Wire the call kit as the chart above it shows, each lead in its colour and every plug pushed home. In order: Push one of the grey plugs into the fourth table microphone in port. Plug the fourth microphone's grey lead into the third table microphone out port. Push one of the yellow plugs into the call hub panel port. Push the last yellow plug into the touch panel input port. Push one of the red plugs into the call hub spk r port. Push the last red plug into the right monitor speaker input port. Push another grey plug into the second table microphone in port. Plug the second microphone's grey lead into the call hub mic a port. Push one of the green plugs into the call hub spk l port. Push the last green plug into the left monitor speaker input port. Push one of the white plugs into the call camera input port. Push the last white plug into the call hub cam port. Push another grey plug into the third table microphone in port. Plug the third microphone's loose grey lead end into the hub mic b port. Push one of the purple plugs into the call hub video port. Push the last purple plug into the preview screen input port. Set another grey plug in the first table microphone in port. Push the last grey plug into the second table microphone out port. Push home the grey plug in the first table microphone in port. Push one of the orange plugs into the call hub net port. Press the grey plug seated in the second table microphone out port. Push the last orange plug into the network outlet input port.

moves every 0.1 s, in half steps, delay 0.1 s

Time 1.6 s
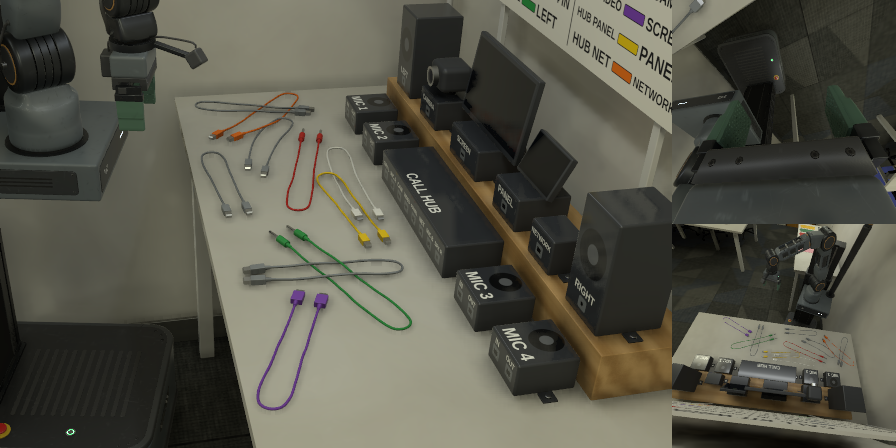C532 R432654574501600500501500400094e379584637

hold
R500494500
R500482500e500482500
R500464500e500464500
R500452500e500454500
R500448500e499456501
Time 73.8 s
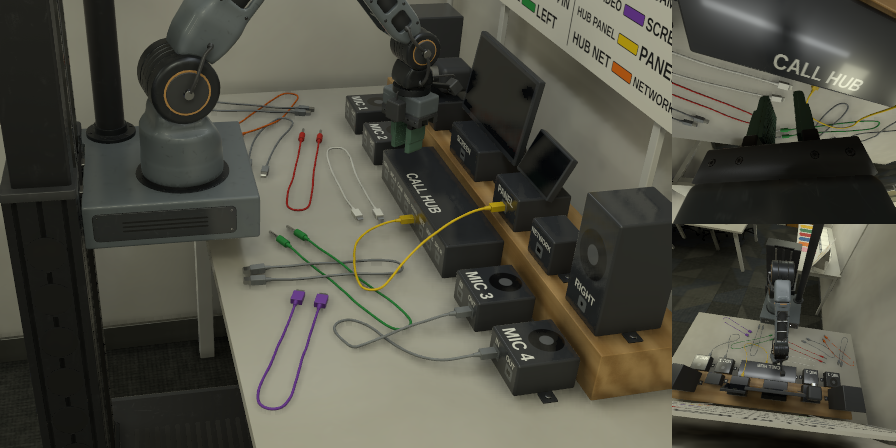C532 R539692643501600499573499431025e488583612

R439506612500466503500
R439506612501466501500
R438512611501466501500
R438516611501466501500
R440520611500466500500
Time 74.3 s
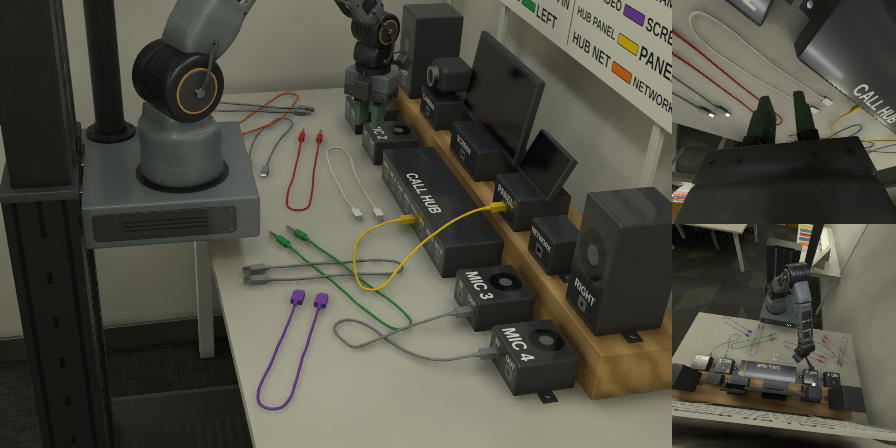C532 R525695669500600499589500454025e482586626

R440526611500466500500
R440532608501466501500
R440538608501468501500
R443542605503470500500
R448542596503472500500
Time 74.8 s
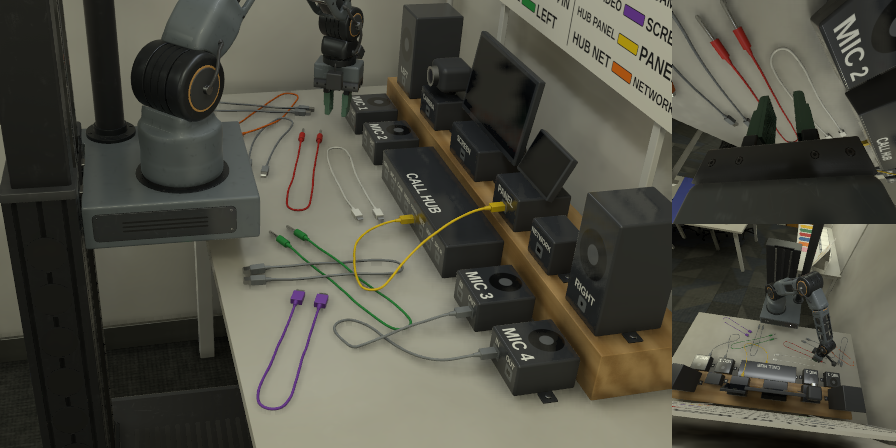C532 R509703697500600499598500482025e477596643

R460534574503478500500
R474524549501484501500
R489514525
R498504509
hold
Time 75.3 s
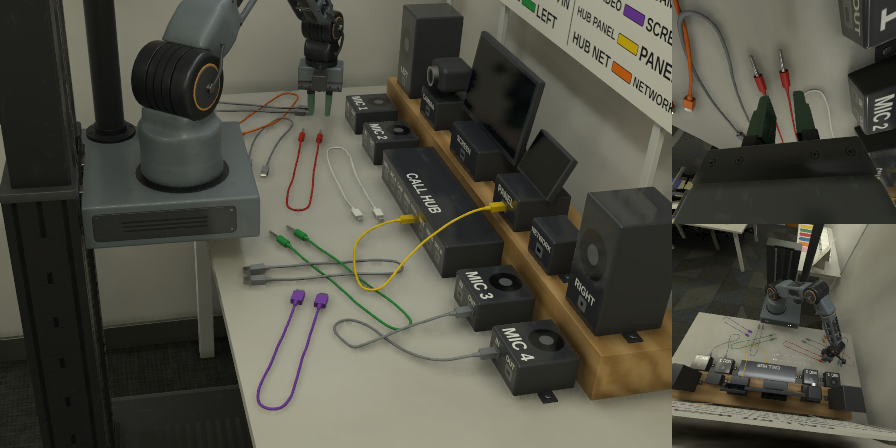C532 R502709708500600500600500494025e475604650

hold
R502520491501500499500
R503542484
R502560480
R502564483
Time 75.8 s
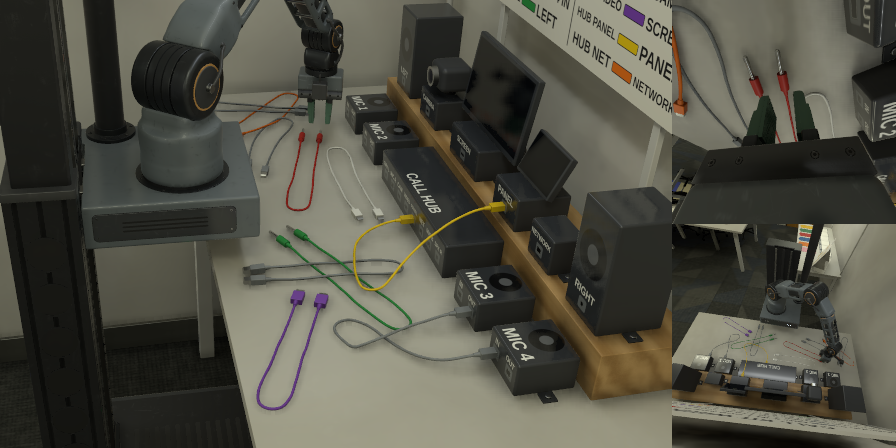C532 R503718705500600501600500494025e476607651

R501558490
R501544496
R500522500
hold
hold
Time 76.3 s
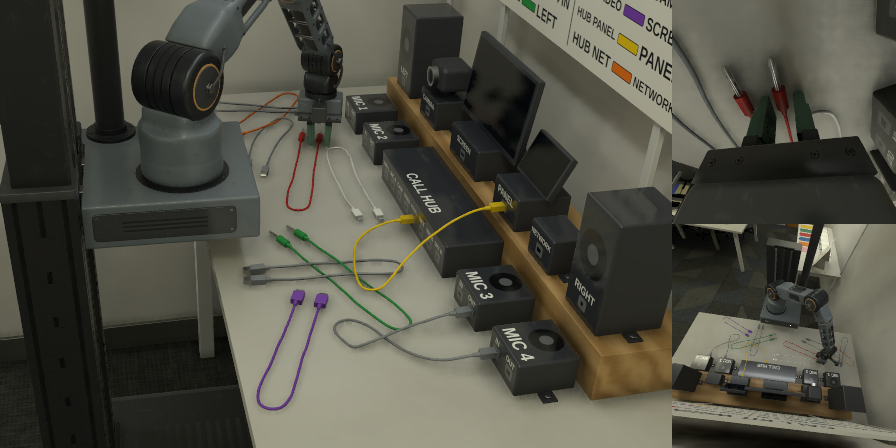C532 R503725704500600501600500494025e478612654

R500500500500498500475
hold
R500500500500500500500
hold
hold
hold
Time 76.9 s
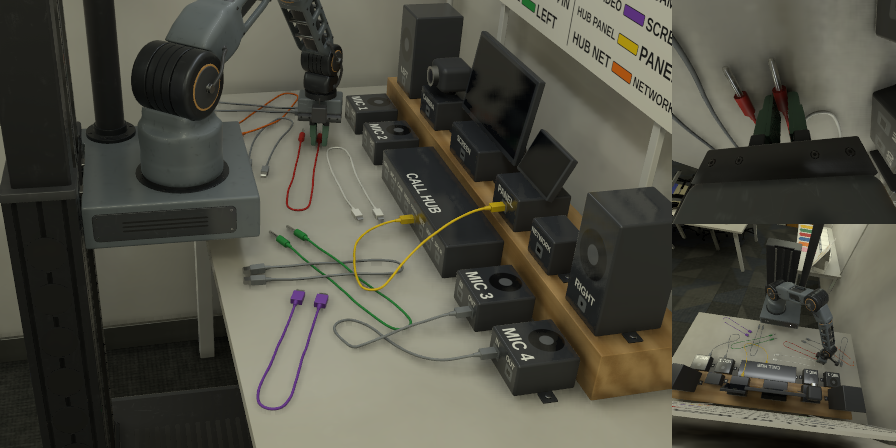C532 R503725705500600501600500494012e478612654

hold
hold
R501478499
R501454499
R501432493500502500500
R502428480500506500500
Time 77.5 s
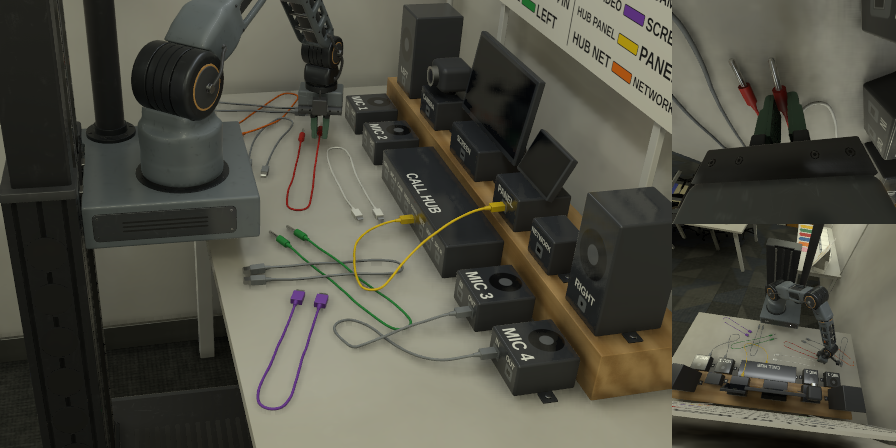C532 R503717704500600501600500494012e476607651

R509438449500514500500
R513452414499524501500
R516460393499530501500
R517460383500532500500
R518458379500534500500
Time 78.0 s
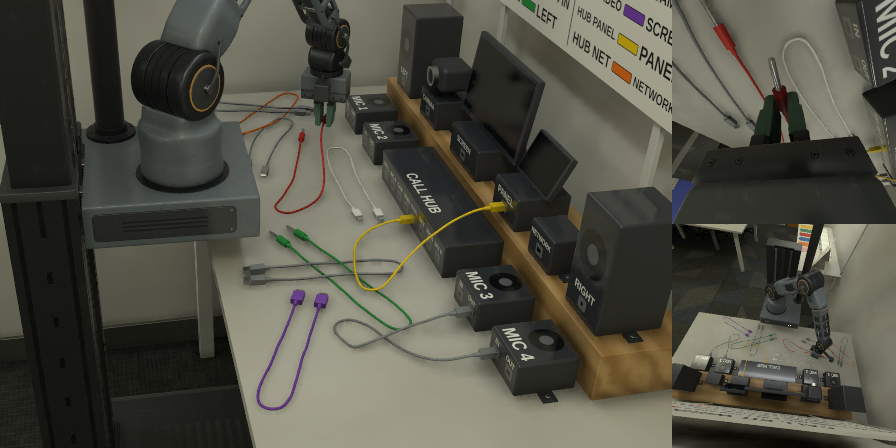C532 R507703679501600501595500470012e476590636

R519458377497534500500
R519462377497534500500
R521466376499534501500
R525476374500534500500
R530486374497536500500
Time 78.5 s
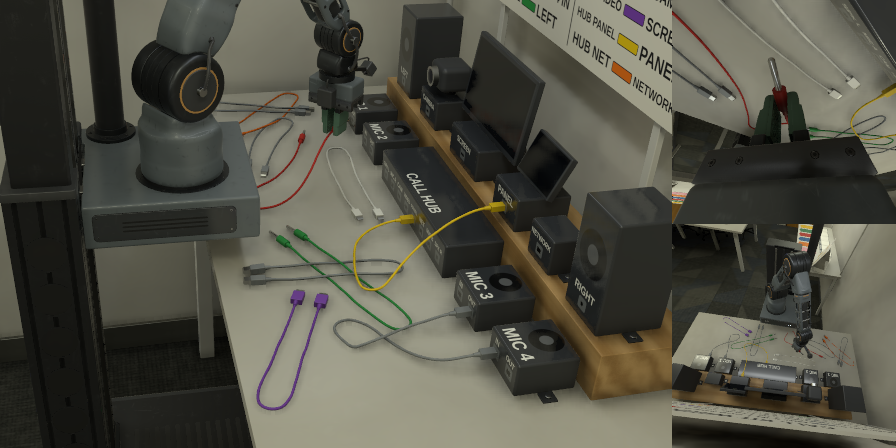C532 R513694647500600501582500442012e474577616

R533500377497536500500
R536512376500536500500
R539524376500536500500
R542534382497534500500
R544542386497534500500
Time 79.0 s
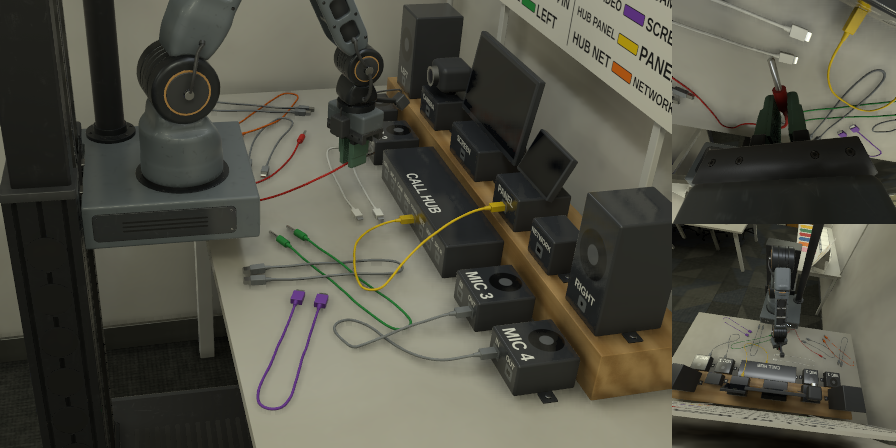C532 R521698619500600501562501421012e480576603

R547548386499534499500
R547550386499532499500
R545550387499532499500
R544550392500532500500
R542546397500530500500
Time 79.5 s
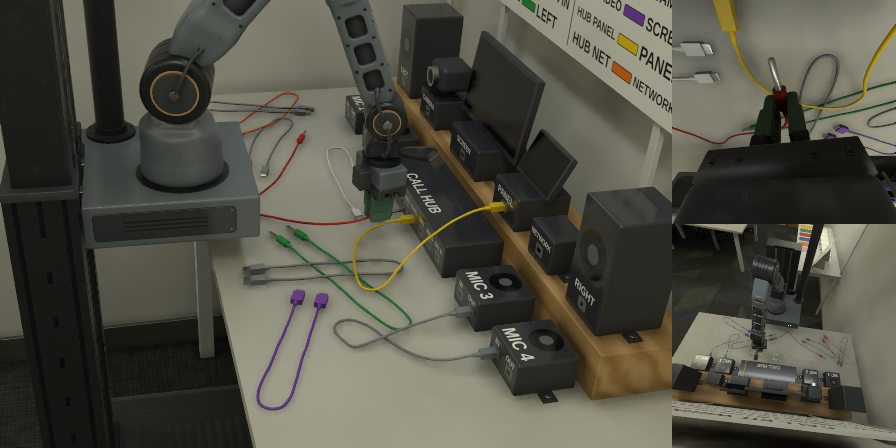C532 R533711590500600501536501407012e496585589

R533536419497524500500
R523526445497516500500
R514514472499508499500
R507506490
R501500499
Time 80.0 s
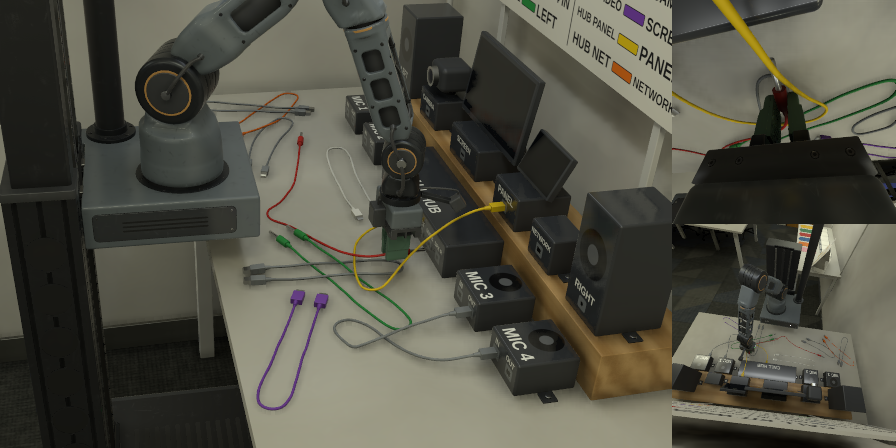C532 R538717577501600500524500403012e501591582

hold
R503502500
R513516504
R523528507
R529524507
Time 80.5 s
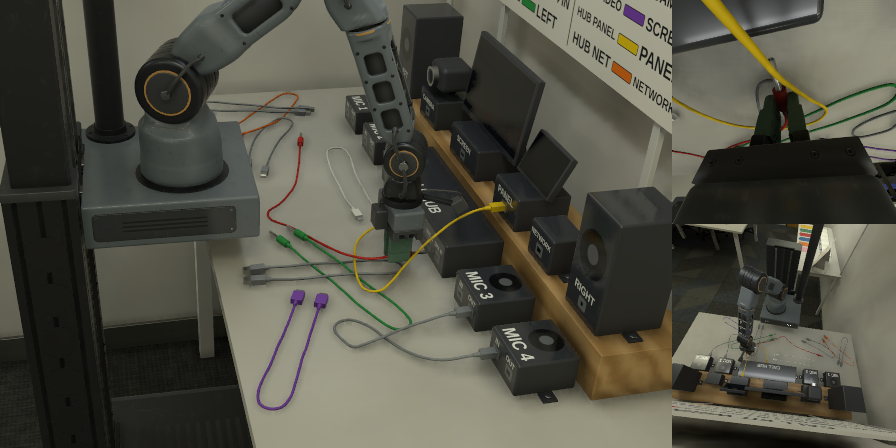C532 R541720578500600500524500403012e504594582

R527510506
R523500505500500500500
R517500505
R511500502
hold
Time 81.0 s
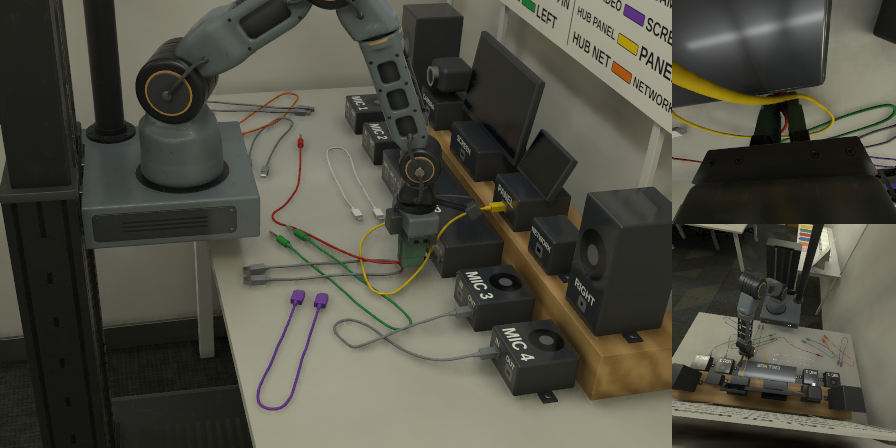C532 R546721579500600500524500403012e506596583

hold
hold
R509500502500500497500
R517500505501500496500
R526500507501500499500
R530498508499498501500
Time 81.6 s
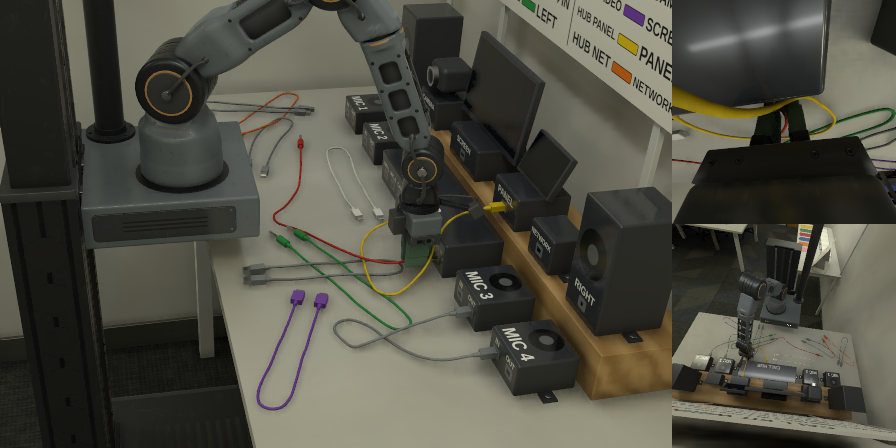C532 R548721579501600501523500403012e507597583

R533498508499498501500
R537500509
R529500507
hold
hold
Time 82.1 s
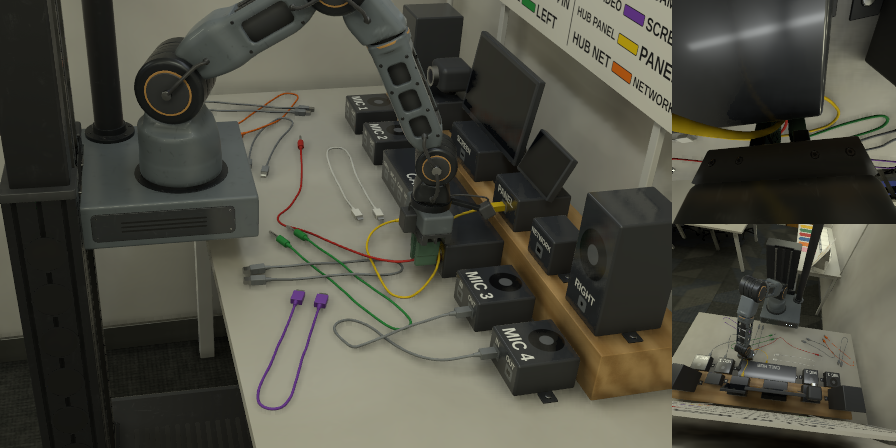C532 R551721580498600500524500403012e508599584

R510500504
R503500503501498496512
R501500501
R501500501500500497500
R500500500
R499496499
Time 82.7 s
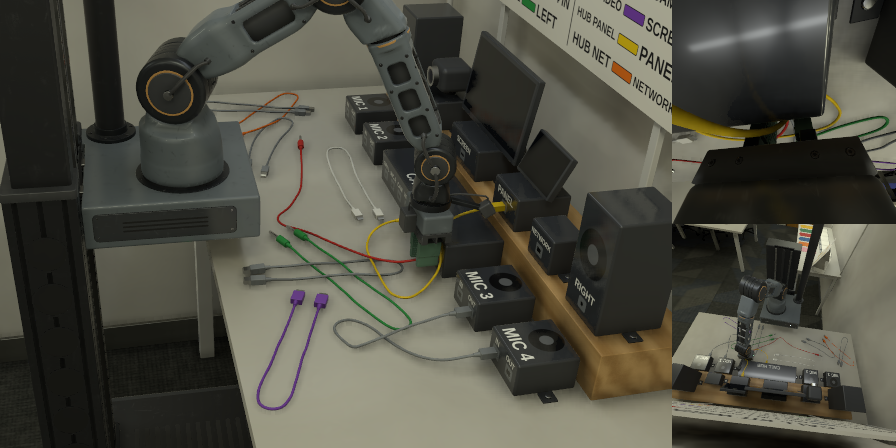C532 R551721580500600500524500403024e508598584

R497476497
R493454499500498500500
R479438505500496500500
R466434520500492500500
R452442553500480500500
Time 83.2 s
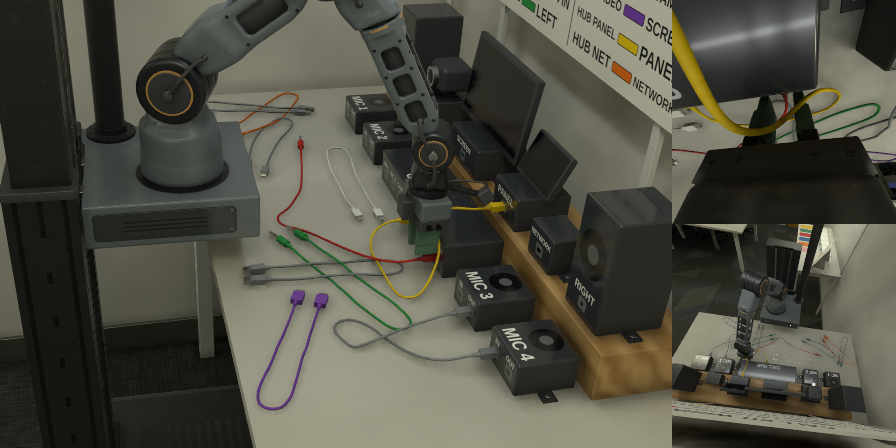C532 R548711581500600500526500403024e500589586

R445456585500470500500
R437466605500464500500
R433472612501462501500
R431482615501460501500
R432490617501460501500
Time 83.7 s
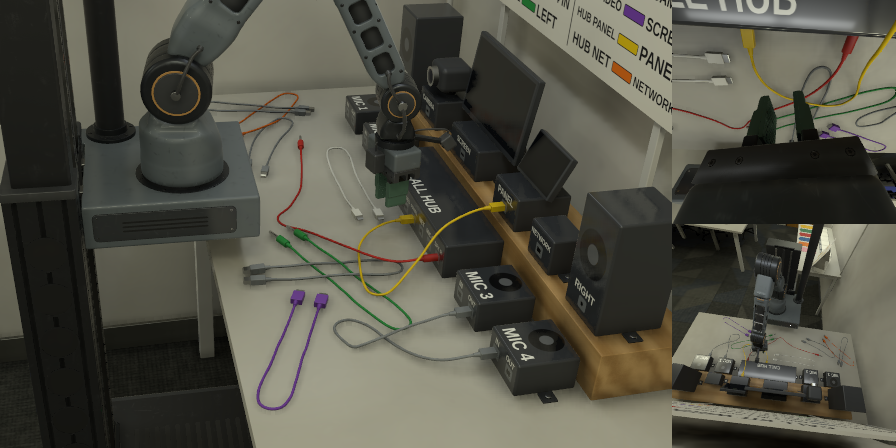C532 R531700608501600500555500416024e486579598

R432502617501460501500
R431510618501460501500
R432514620500460500500
R432516620500460500500
R431516618501460501500
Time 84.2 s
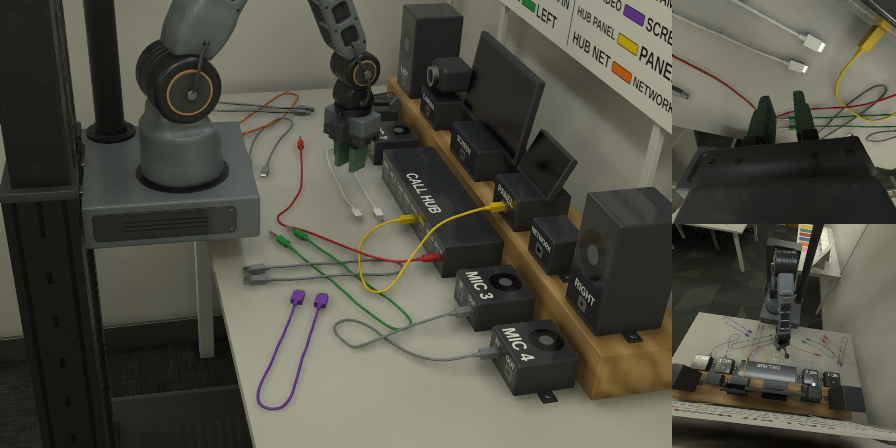C532 R515701635501600500578499438024e479578614

R431516618501460501500
R431516618501460501500
R431516618501460501500
R431516621501460501500
R432516620501460501500
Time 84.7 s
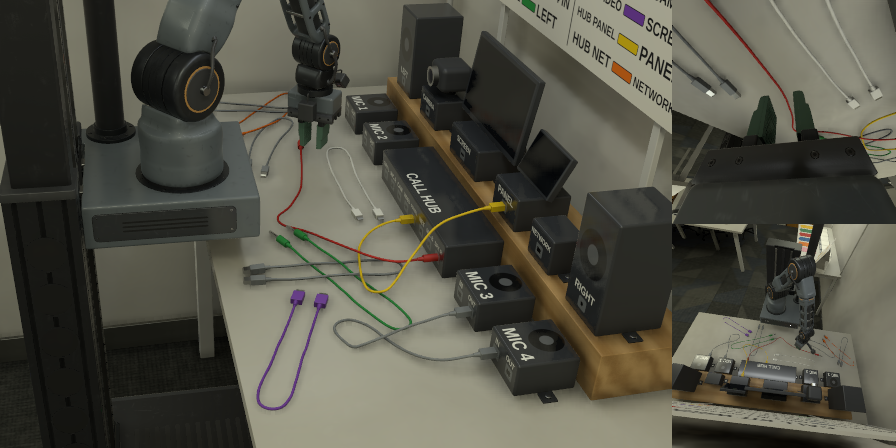C532 R497705665500600500595499470024e471584631

R434516615501462501500
R437516608501464501500
R449514586500470500500
R466510558500480500500
R483504531501490501500
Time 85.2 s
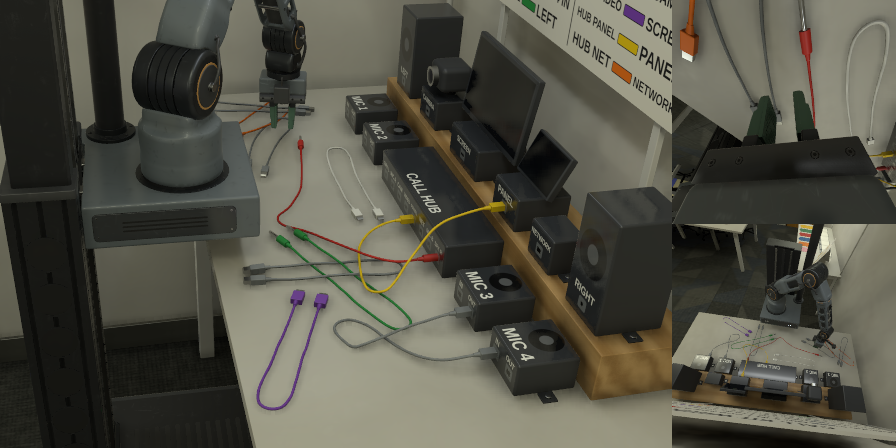C532 R481709691500600499600500500024e464591644

R495502512501496501500
hold
hold
R500500500 B501500500
B509500500
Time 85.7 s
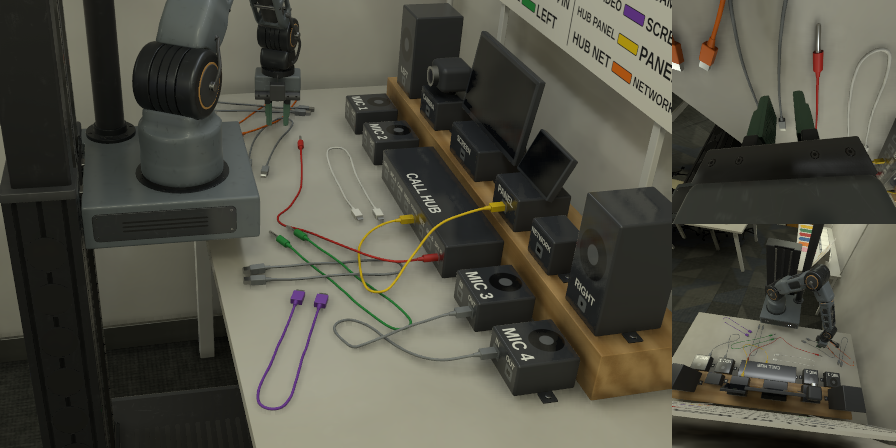C532 R480709694500600500600500503024e464592645

B523500500
B533500499
B532500499
B519500499
hold
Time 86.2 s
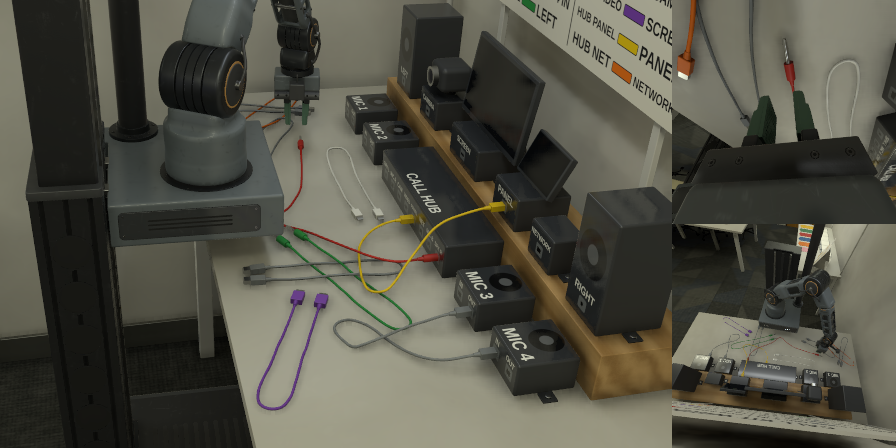C532 R493709696500600500600500503024e477592647

hold
hold
hold
hold
hold
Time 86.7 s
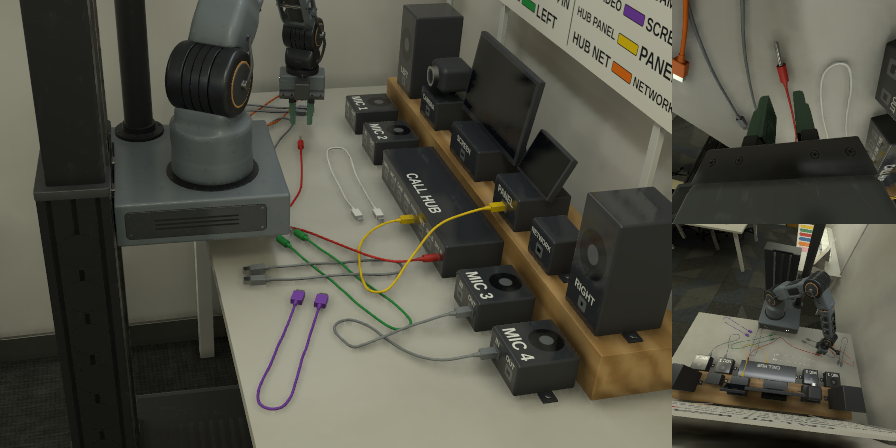C532 R492709696500600500600500503024e476592647

R501520493500498500500
R502540489500496500500
R502558486500496500500
R502564489
R501556493500498500500
